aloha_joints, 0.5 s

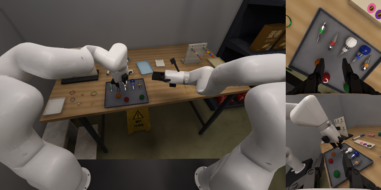R joints 40 8 -39 129 100 85 -115, 535 -83 182, 17 98 -3, 92 -17 -34, 47. L joints 17 10 7 109 -15 55 74, 573 142 93, 18 13 -97, 67 -75 3, 45. Camera -24 0 644, 66 0 -75, -1 -100 0
[0.298, 0.183, 0.130, 1.896, -0.266, 0.964, 1.297, 0.50, 0.699, 0.142, -0.688, 2.251, 1.743, 1.480, -2.009, 0.53]

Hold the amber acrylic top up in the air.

[0.325, 0.125, 0.090, 1.944, -0.174, 1.106, 1.861, 0.50, 0.699, 0.141, -0.688, 2.251, 1.743, 1.479, -2.007, 0.53]
